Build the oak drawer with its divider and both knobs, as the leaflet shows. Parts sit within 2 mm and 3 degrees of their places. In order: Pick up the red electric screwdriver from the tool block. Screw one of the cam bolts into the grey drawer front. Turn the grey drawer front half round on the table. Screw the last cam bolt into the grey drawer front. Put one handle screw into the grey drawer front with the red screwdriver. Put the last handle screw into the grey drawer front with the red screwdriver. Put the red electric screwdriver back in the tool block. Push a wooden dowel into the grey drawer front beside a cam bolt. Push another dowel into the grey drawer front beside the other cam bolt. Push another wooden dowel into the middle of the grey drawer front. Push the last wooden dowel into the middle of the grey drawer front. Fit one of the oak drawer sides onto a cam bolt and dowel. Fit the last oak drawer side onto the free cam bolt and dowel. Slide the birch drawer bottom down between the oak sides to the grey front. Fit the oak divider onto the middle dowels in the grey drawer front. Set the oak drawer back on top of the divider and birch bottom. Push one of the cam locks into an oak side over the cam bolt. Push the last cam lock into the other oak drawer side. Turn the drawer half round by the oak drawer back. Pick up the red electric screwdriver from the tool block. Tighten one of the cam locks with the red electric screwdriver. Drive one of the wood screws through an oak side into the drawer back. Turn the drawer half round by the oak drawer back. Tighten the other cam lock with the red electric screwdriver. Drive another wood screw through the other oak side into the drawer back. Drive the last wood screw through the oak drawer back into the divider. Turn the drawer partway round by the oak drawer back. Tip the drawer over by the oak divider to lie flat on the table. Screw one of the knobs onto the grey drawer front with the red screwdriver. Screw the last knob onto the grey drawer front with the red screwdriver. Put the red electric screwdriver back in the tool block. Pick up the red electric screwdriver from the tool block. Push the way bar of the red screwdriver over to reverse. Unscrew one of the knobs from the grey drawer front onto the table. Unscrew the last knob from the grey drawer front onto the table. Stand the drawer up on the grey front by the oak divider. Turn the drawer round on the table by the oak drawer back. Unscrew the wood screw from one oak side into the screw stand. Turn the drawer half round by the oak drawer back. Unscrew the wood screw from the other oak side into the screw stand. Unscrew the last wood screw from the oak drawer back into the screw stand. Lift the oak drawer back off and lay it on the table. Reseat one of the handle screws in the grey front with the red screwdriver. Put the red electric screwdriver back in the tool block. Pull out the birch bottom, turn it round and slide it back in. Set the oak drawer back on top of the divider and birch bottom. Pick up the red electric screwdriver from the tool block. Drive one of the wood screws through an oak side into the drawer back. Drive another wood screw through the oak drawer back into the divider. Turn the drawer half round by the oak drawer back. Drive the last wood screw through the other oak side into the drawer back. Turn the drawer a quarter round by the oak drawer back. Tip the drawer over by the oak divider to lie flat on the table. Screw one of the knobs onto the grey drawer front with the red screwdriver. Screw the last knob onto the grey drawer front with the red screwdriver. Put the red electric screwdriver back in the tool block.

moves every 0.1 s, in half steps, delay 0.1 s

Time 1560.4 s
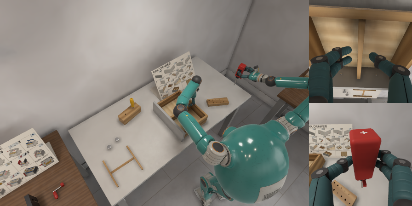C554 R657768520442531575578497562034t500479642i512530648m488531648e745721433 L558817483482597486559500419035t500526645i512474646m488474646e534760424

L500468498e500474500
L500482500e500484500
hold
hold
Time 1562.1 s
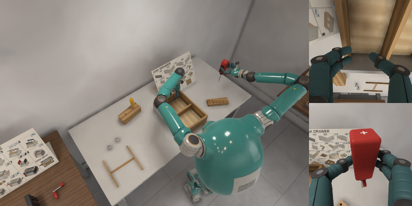C554 R625768532442531576579497561034t500479642i512530648m488531648e713721444 L527809495482597487559500419035t500526645i512474646m488474646e502753437

B508508500
hold
hold
hold
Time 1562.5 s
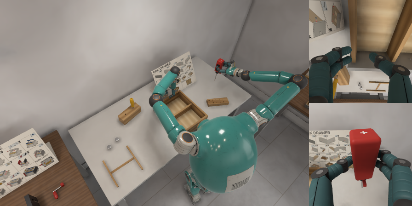C554 R619768535442531576579497561034t500479642i512530648m488531648e707721447 L521809498482597487559500419035t500526645i512474646m488474646e497753439

hold
hold
hold
hold
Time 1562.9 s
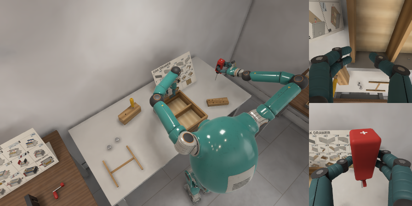C554 R620768534442531576579497561034t500479642i512530648m488531648e708721446 L522809498481597487559500419035t500526645i512474646m488474646e497753439

L488498489500496500500t500505500i500495500m500495500
L471498477502488500500t500506500
L444496458504478499500
L425494443505472497500
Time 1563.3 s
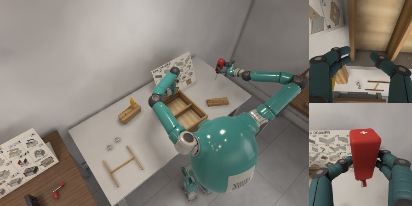C554 R620768534442531576579497561034t500479642i512530648m488531648e708721446 L520808496482597486560500420039t500529645i512472646m488472646e494753437

L409496431505466497500
L404496426507464497500
L402500426506464499500
L408502427506466499500
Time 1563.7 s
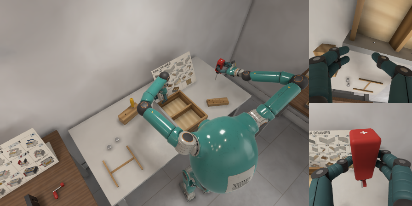C554 R620768534442531576579497561034t500479642i512530648m488531648e708721446 L500807482487598487579503438046t500532645i512469646m488469646e475752422

L408508427505464497500
L406512429505464497500
L406518429504464499500
L404524426506464499500
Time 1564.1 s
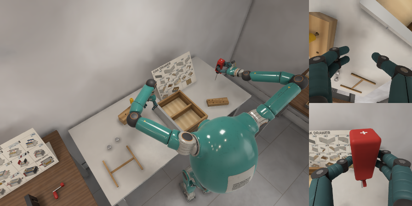C554 R620768534442531576579497561034t500479642i512530648m488531648e708721446 L480809467491599489592504461046t500532645i512469646m488469646e462752401

L408528427507466497500
L410532430507466497500
L411536432506466499500
L413540432504468499500
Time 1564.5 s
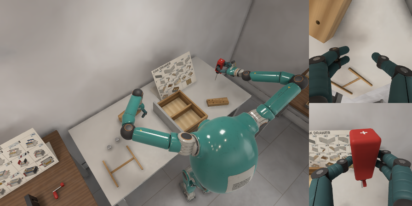C554 R620768534442531576579497561034t500479642i512530648m488531648e708721446 L460815451495600492599504487046t500532645i512469646m488469646e456751381

L415544435504468499500
L417546435506468499500
L417548435506470499500e500492457
L419550436506470499500e502494466
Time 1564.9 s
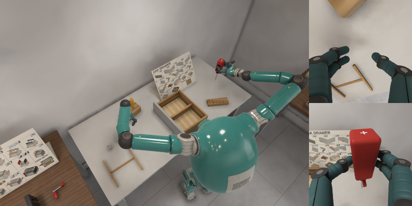C554 R620768534442531576579497561034t500479642i512530648m488531648e708721446 L442824437498600495599503511046t500532645i512469646m488469646e455750368

L420550438504470499500
L425546443504472499500
L446538457504480499500
L467522474504486501500
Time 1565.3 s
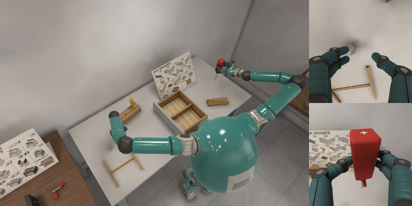C554 R620768534442531576579497561034t500479642i512530648m488531648e707721446 L425835424500600499594500533046t500532645i512469646m488469646e455750362

L484510488
hold
hold
hold
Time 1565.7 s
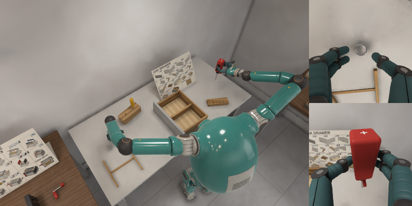C554 R620768534442531576579497561034t500479642i512530648m488531648e707721446 L420838421500600500592500539046t500532645i512469646m488469646e455751361

hold
hold
L502500500
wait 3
L500506500t500497500i500502500m500502500
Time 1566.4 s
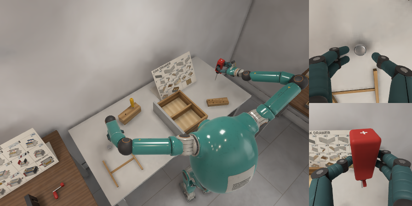C554 R620768534442531576579497561034t500479642i512530648m488531648e707721446 L420838421500600500592500539046t500532645i512469646m488469646e455751361

L502514500t500485497i500512498m500512498
L502522500498500500500t500496500i500503500m500503500
L500526500t500484496i500514497m500514497
L500524500t500506502i500496501m500496501
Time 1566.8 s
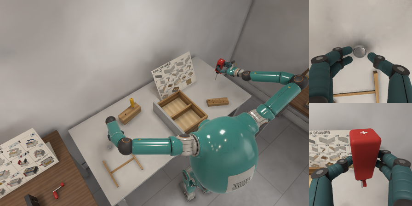C554 R620768534442531576579497561034t500479642i512530648m488531648e707721446 L421842421500600500592500539031t500524644i512475646m488476646e455752362

L500518500
Lt500511503i500492502m500492502
L500504500t500505501i500497501
Lt500501500m500499500
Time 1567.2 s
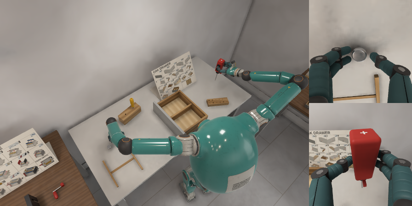C554 R620768534442531576579497561034t500479642i512530648m488531648e707721446 L421845421500600499592500539040t500529646i512472647m488472647e455754363

L500500500
hold
hold
L498502500
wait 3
Lt500491500i500509500m500508500
Lt500488500i500513500m500512500
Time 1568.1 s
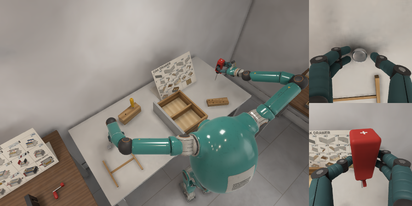C554 R620768534442531576579497561034t500479642i512530648m488531648e707721446 L420845421500600500592500539040t500529646i512472647m488472647e455754363

Lt500488500i500513500m500512500
Lt500496499i500504499m500503499
Lt500483492i500512494m500512495
Lt500469483i500523489m500523489
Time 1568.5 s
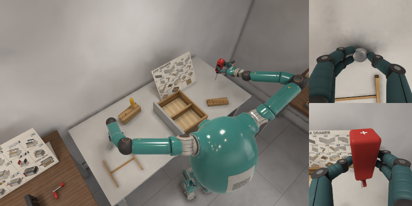C554 R620768534442531576579497561034t500479642i512530648m488531648e707721446 L420845421500600500592500539025t500522646i512481647m488479647e455754363

Lt500464478i500528486m500528486
Lt500466480m500527487
Lt500466480i500529486m500529487
hold
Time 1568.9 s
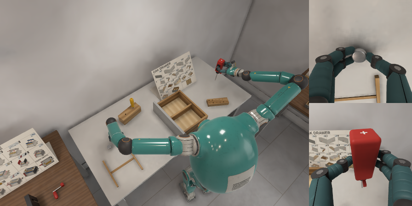C554 R620768534442531576579497561034t500479642i512530648m488531648e707721446 L420845421500600500592500539020t500518644i512481646m488480646e455754363

hold
L500490500
L500480500
L500464500
L500458500
L500462500
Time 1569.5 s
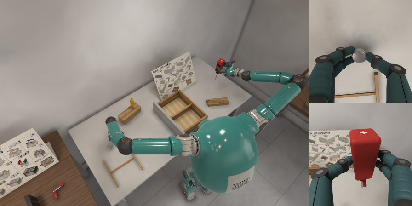C554 R620768534442531576579497561034t500479642i512530648m488531648e707721446 L420841421500600500592500538020t500518644i512481646m488480646e455753362

L500474500
L500486500
hold
hold
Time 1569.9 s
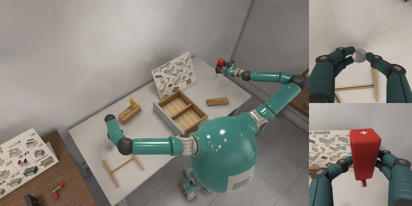C554 R620768534442531576579497561034t500479642i512530648m488531648e707721446 L420835421500600500592500539020t500518644i512481646m488480646e455750360

hold
R503500497496500507500 L503500503501492496500
R506500493490502516500e508504492 L511500507500482492500
R513500489481506530500e512504484 L520498513497466485500
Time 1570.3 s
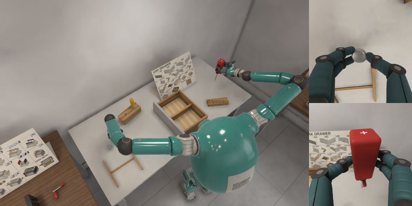C554 R621768534441530575579501561034t500479642i512530648m488531648e708722446 L421835422502600500591498542020t500518644i512481646m488480646e455750361

R516502483472506541500e519510480 L526498520496454481500
R513506480464506547500 L531498524497446477500
R505512479462504549500 L534498522495442476500
R495520476458504548500 L534498522494442474500
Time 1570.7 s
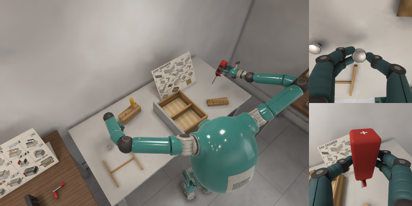C554 R624769530436528572576538553034t500479642i512530648m488531648e712724443 L427835426517599501569487571020t500518644i512481646m488480646e455753364

R484524474456502547500 L533494524491442475500
R472530471453498544500 L534492522487442474500
R458534470451496542500 L536490523484442472500e501506523
R446538469448494537500 L535490525484444472500
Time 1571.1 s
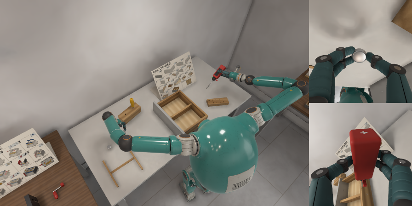C554 R619776524427527562557575534034t500479642i512531648m488531648e715731443 L435833431535594505530484594020t500518644i512481646m488480646e454756368

R436542467447492533500 L533490524482444473500
R426544464446490528500 L534492520477446474500
R416542462445488524500e473540562 L532490520475448474500e500508508
R405544459443486517500e459534570 L534488520474448471500e501510515
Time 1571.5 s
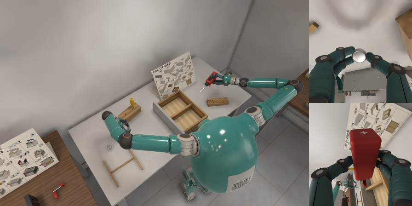C554 R604785517417530546536593503034t500479642i512531648m488531648e713738452 L443831436551586509488497599020t500518644i512481646m488480646e455757372

R399540458446486512500 L534490520474450471500
R409534460454488504500 L531490517475456474500t500467481i500530485m500529486
R420532463460490497500 L525494514477462476500
R424530466462490495500 L525494514476464478500
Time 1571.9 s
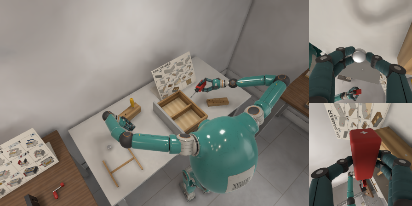C554 R586793509411537527530592473034t500479642i512531648m488531648e702743468 L450829440562577513459518589020t500518644i512481646m488481646e455759375

R415536461460490488500 L529494515473460475500
R407540458457492480500 L533492516470458472500
R403542459459494472500 L533492518466458469500
R408548464462498462500 L533494516464458469500
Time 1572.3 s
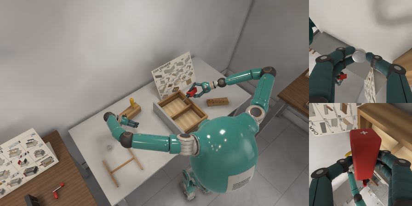C554 R565803499415552505542574447034t500479642i512531648m488531648e682737481 L457827444573566518440548565020t500518644i512481646m488481646e455761375

R419546477470506454500 L533496516462458469500
R432540492481512448500t500538476 L533496516460460468500
R448532512494518447500 L533496516461462466500
R462524524501522451500 L535498516461462466500
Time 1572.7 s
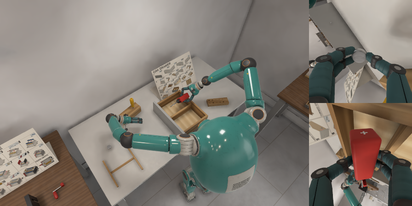C554 R549814495437578496559544432034t500479642i512530648m488531648e644721485 L464825448581554524441576528020t500518644i512481646m488481646e455763376

R476512523506518466500 L534500514459464466500
R486506515505512479500 L534502514457464465500
R496502507 L536502515457466463500
R500500502 L534502514457468463500e500506502
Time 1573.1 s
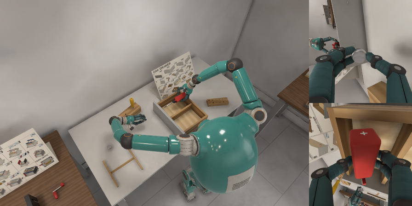C554 R545817500456590504559533426034t500479642i512531648m488531648e617711474 L471825450585542531458590492020t500518644i512481646m488481646e455765376

R500500500500500500500 L532506512455470463500e501504502
L532506514457472463500
R500498498 L530510511457472463500
L530512511456474461500
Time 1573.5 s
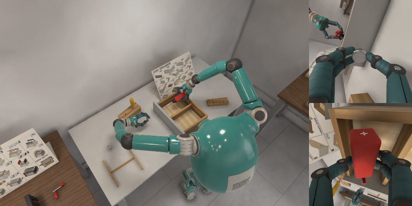C554 R544817500457590505559532426034t500479642i512531648m488531648e616711473 L479826454587528539493588453020t500518644i512481646m488481646e455766376

L530510513456476459500
L530512511456476459500
L529516509454476458500
L526516510456480459500
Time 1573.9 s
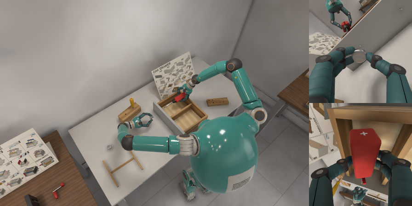C554 R545817500457590505559532426034t500479642i512531648m488531648e616711473 L485829457586516548528564428020t500518644i512481646m488481646e456770376

L524518510456482459500
L524518510457482457500
L524518510459482457500
L521518507464484463500
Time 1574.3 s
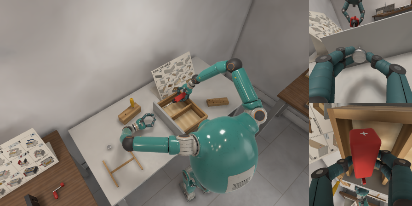C554 R545817500457590505559532426034t500479642i512531648m488531648e616711473 L490832459583508555550531419020t500518644i512481646m488481646e456774376

L516514504473488473500e501506504
L510508502484492482500
L503502503492496492500
hold
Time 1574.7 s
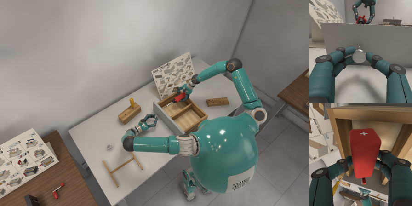C554 R545817500457590505559532426034t500479642i512531648m488531648e616711473 L493835460579502561561501421020t500518644i512481646m488481646e457776377

hold
Lt500467482m500530485
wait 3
R502500499
hold
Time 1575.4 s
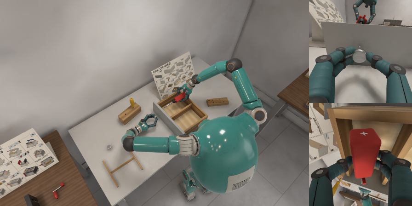C554 R545817500457590505559532426034t500479642i512531648m488531648e616711473 L493835460579502562562500421020t500518644i512481646m488481646e457776377

hold
hold
R500508502500500502500
R500520502
R500536502497498503500
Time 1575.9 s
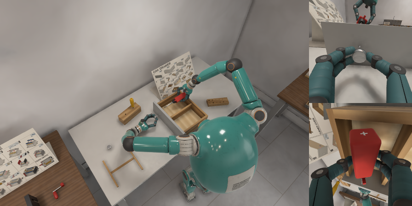C554 R545817500457590505559532426034t500479642i512531648m488531648e616712474 L493835460579502562562500421020t500518644i512481646m488481646e457776377

R500548500494498507500
R502556500494498507500
R501552502496498507500
R498538501497498505500
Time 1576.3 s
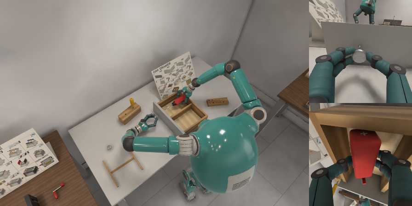C554 R545828500453588501559532426034t500479642i512531648m488531648e617721480 L493835460579502562562500421020t500518644i512481646m488481646e457776377

R500526500
R500510500500500502500
R500502500
hold
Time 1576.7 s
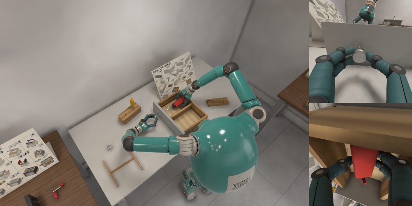C554 R545834501451587500558532426034t500479642i512531648m488531648e619727483 L493835460579502562562500421020t500518644i512481646m488481646e457776377

hold
R499500498
R497500495
hold
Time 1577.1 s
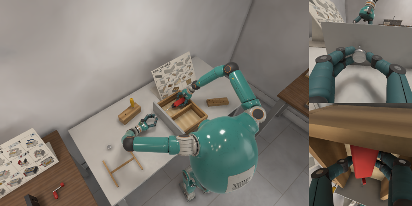C554 R544835500451587500558533426034t500479642i512531648m488531648e618728483 L493835460579502562562500421020t500518644i512481646m488481646e457776377

hold
hold
hold
R501496502
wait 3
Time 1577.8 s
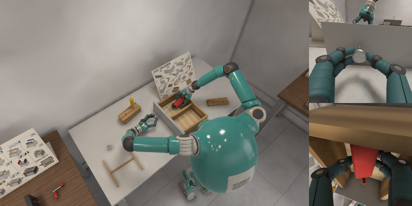C554 R544834501451587500558533426034t500479642i512531648m488531648e618727483 L493835460579502562562500421020t500518644i512481646m488481646e457776377

R499498498
R497498497
R497498495
R495498495
R495498495
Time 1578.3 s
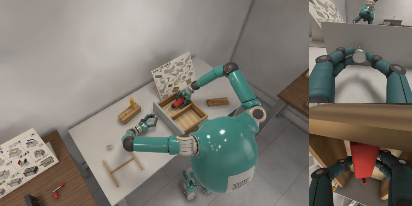C554 R543834500451587500558533426034t500479642i512531648m488531648e618727483 L493835460579502562562500421020t500518644i512481646m488481646e457776377

R495498497
R495498497
R495498497
R493496494
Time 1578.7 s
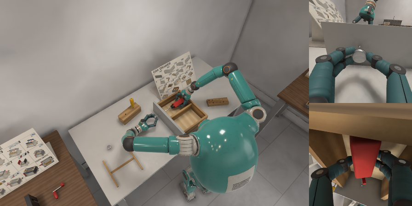C554 R542834499451587500558533426034t500479642i512531648m488531648e616727482 L493835460579502562562500421020t500518644i512481646m488481646e457776377

R493496494
R495498495
R495498497
R495498495 Lt500468483i500530485
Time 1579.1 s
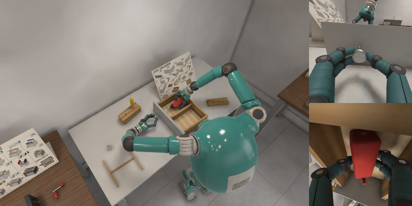C554 R541834498451587500558533426034t500479642i512531648m488531648e615727482 L493835460579502562562500421020t500518644i512481646m488481646e457776377

R500498500
R502498500
hold
hold
